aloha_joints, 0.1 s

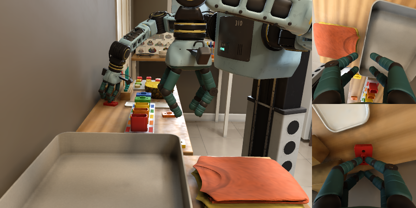R joints 101 62 -121 104 70 -66 -2, 506 -347 32, 24 -20 -95, 63 77 0, 4, tips 18 -10 131, 19 10 130, -19 8 129, -19 -6 129. L joints 93 69 -80 98 -87 102 20, 467 361 200, 0 0 -100, 99 -16 0, 25, tips 19 21 131, 19 -21 131, -19 -20 131, -19 21 131. Torso joints 704. Base. Camera 702 835 367, -32 -90 -29, -94 34 1
[1.628, 1.209, -1.399, 1.716, -1.517, 1.788, 0.349, 0.23, 0.019, 0.021, 0.131, 0.019, -0.021, 0.131, -0.019, -0.020, 0.131, -0.019, 0.021, 0.131, 1.755, 1.088, -2.106, 1.822, 1.221, -1.156, -0.040, 0.04, 0.018, -0.010, 0.131, 0.019, 0.010, 0.130, -0.019, 0.008, 0.129, -0.019, -0.006, 0.129, 0.704, 0.000, 0.000, 0.000]

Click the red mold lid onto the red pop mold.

[1.629, 1.206, -1.399, 1.713, -1.518, 1.789, 0.349, 0.23, 0.019, 0.020, 0.131, 0.019, -0.020, 0.131, -0.019, -0.020, 0.131, -0.019, 0.020, 0.130, 1.743, 1.056, -2.099, 1.818, 1.219, -1.158, -0.008, 0.00, 0.018, -0.007, 0.130, 0.019, 0.005, 0.129, -0.019, 0.007, 0.129, -0.019, -0.005, 0.129, 0.703, 0.000, 0.000, 0.000]
